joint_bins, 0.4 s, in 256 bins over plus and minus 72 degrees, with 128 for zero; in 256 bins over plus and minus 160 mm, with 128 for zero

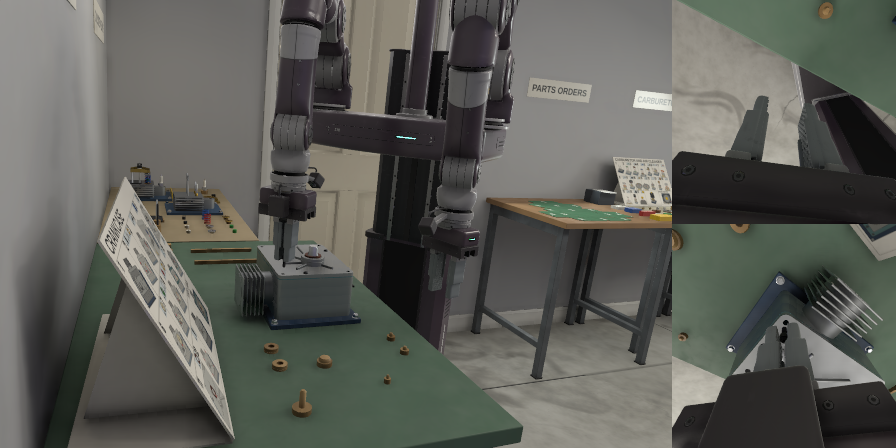R joints -23 57 8 107 0 8 14, 395 -47 143, -1 0 -100, 14 -99 0, 9. L joints 9 25 74 95 0 -14 148, 245 219 101, 0 0 -100, -39 -92 0, 32. Torso joints 907. Base. Camera 1172 485 426, -85 -47 -23, -50 86 8

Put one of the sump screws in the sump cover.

128 129 128 127 128 127 128 1 128 128 128 128 128 128 128 88 128 128 128 128
